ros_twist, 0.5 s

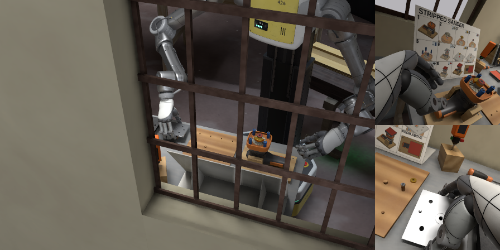R 582 -196 14, -8 33 -94, 97 25 0, 81, tips 9 -10 132, 26 91 134, 6 84 134, -11 91 131. L 495 343 148, 7 -82 -57, -100 -8 0, 27, tips 15 -29 134, 24 -72 136, 6 -72 135, -11 -73 131. Base. Camera 1701 728 1358, -59 -45 -67, -58 81 -4

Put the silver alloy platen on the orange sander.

right_twist: {linear: {x: 0.000, y: -0.001, z: 0.027}, angular: {x: 0.00, y: 0.00, z: 0.00}}
right_gripper: {position: 0.066}
right_thumb: {thumb_x: -0.002, thumb_y: 0.000, thumb_z: 0.001}
right_index: {index_x: 0.000, index_y: 0.000, index_z: 0.000}
right_middle: {middle_x: 0.000, middle_y: 0.000, middle_z: 0.000}
right_ring: {ring_x: 0.000, ring_y: 0.000, ring_z: 0.000}
left_twist: {linear: {x: 0.000, y: 0.000, z: 0.000}, angular: {x: 0.00, y: 0.00, z: 0.00}}
left_gripper: {position: 0.027}
left_thumb: {thumb_x: 0.000, thumb_y: 0.000, thumb_z: 0.000}
left_index: {index_x: 0.000, index_y: 0.000, index_z: 0.000}
left_middle: {middle_x: 0.000, middle_y: 0.000, middle_z: 0.000}
left_ring: {ring_x: 0.000, ring_y: 0.000, ring_z: 0.000}
cmd_vel: {linear: {x: 0.000, y: 0.000}, angular: {z: 0.000}}
